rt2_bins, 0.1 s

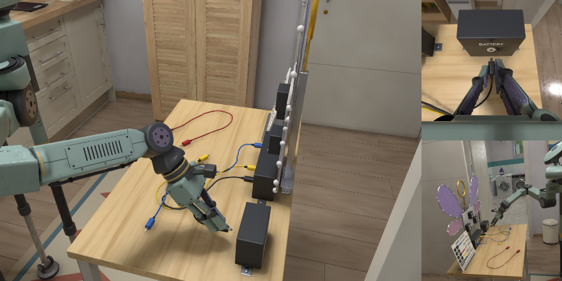R 755 78 63, 59 10 -80, 18 -98 1, 13. Base. Camera 1003 -451 675, -37 74 -55, 89 45 1

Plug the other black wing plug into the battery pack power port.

0 130 129 128 129 127 128 255 128 128 128
